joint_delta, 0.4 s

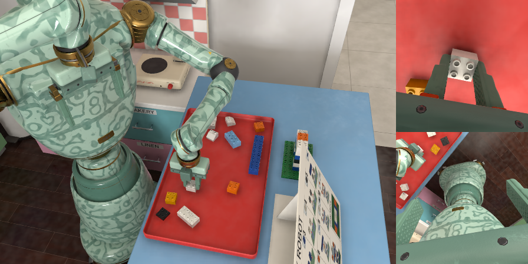R joints 143 23 -94 93 -94 126 -152, 404 -78 473, 0 0 -100, 0 -100 0, 110. L joints 68 32 -82 104 -151 106 158, 439 118 28, 0 0 -100, 86 52 0, 30. Torso joints 286. Base. Camera 978 -265 964, -54 43 -73, 67 74 -6

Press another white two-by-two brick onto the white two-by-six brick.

R500499500499500500500500 L567551526547550559458470 B500500500
